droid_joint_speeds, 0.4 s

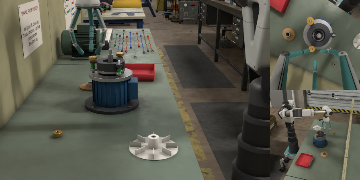R joints 124 36 -125 88 -65 77 133, 569 -150 208, 0 0 -100, 3 100 0, 43, tips 0 -28 199, 24 14 199, -25 14 200. Torso joints 327. Base. Camera 429 1027 466, -1 -95 -32, -100 1 -1

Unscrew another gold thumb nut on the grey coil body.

[-0.05, 0.03, -0.07, 0.05, -0.05, -0.11, 0.19, 0.75, 0.000, 0.000, 0.000, 0.000, 0.000, 0.000, 0.000, 0.000, 0.000, -0.001, 0.000, 0.000, 0.000]
